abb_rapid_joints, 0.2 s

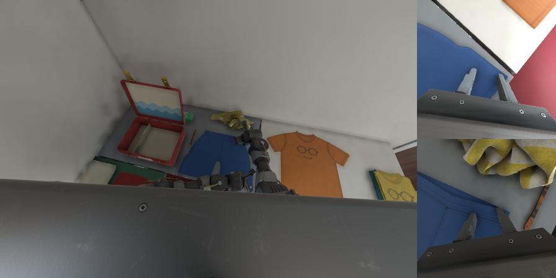R joints 14 -5 2 69 -11 -59 -16, 569 -168 18, 38 18 -91, 43 -90 0, 46. L joints 15 -6 -76 70 -10 -45 19, 292 -208 18, 20 -52 -83, -94 -35 0, 46. Torso joints 911. Base. Head 3 61. Camera 114 4 828, 48 3 -87, 5 -100 0
T_ROB_R: MoveAbsJ [13.5,-5.3,1.6,68.8,-11.0,-59.3,-16.4], vmax, fine, tool0;
T_ROB_R: g_MoveTo 45.9;
T_ROB_L: MoveAbsJ [14.7,-6.4,-76.0,69.7,-9.8,-45.0,19.4], vmax, fine, tool0;
T_ROB_L: g_MoveTo 46.1;
Set_torso [910.5];
Set_base [0.0,0.0,0.0];
Set_head [3.1,61.1];

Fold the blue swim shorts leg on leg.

T_ROB_R: MoveAbsJ [13.4,-5.3,1.2,68.6,-10.7,-59.0,-16.4], vmax, fine, tool0;
T_ROB_R: g_MoveTo 35.9;
T_ROB_L: MoveAbsJ [14.9,-6.5,-75.7,69.0,-10.1,-44.4,19.4], vmax, fine, tool0;
T_ROB_L: g_MoveTo 36.1;
Set_base [0.2,0.0,0.0];
